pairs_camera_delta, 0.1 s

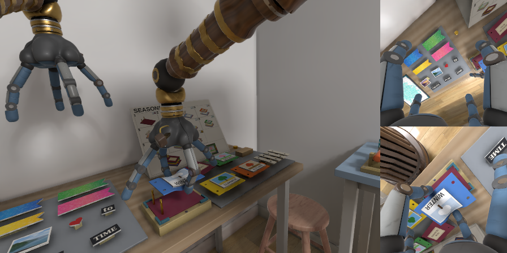R -35 150 491, 6 98 17, -59 -10 80, 79, tips 0 -50 179, 139 0 163, 0 49 179, -139 0 162. L -337 -52 484, 8 96 25, 71 -23 67, 195, tips 0 110 179, 110 0 179, 0 -110 179, -110 0 179. Base. Camera 1125, -8 -98 -19

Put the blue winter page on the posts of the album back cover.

R: position x=-2 y=+4 z=-1 rotation rx=-0.1 ry=+0.0 rz=+0.0 grip=-4 thumb thumb_x=+0 thumb_y=+2 thumb_z=-1 index index_x=-1 index_y=+0 index_z=+1 middle middle_x=+0 middle_y=-3 middle_z=+0 ring ring_x=+0 ring_y=+0 ring_z=+0 | L: position x=+0 y=+0 z=+0 | base forward=+0 left=+0 turn_left=+0.0
